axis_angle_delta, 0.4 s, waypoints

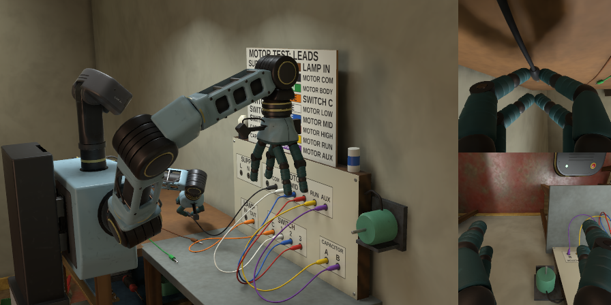R 320 -419 384, 0 0 -100, 0 100 0, 112, tips 19 -66 131, 19 66 131, -19 66 131, -19 -66 131. L 506 485 57, 18 75 -64, -97 24 0, 8, tips 18 12 130, 19 -12 130, -19 -7 129, -19 8 129. Base. Camera -310 -1424 691, 45 87 -20, 89 -46 -3

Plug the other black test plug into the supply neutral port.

right position: 0.0 0.0 0.0; index: 0.0 0.0 0.0; middle: 0.0 0.0 0.0; ring: 0.0 0.0 0.0
left position: 0.0 0.0 0.7; rotation: 0.71 0.49 0.51 0.1; gripper: 0.0; thumb: 0.0 -0.3 -0.1; index: 0.0 0.5 -0.2; middle: 0.0 0.0 0.0; ring: 0.0 0.0 0.0
base: 0.0 0.0 0.0
